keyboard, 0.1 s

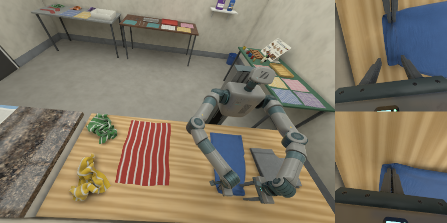R 462 931 127, 24 97 -2, 6 0 100, 3. L 602 908 98, -20 98 1, 6 0 100, 65. Base. Camera 1752, 8 77 63, 99 -11 0

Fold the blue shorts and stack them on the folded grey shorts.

R> d3 x3 L> d3 B 0 -3 0.0
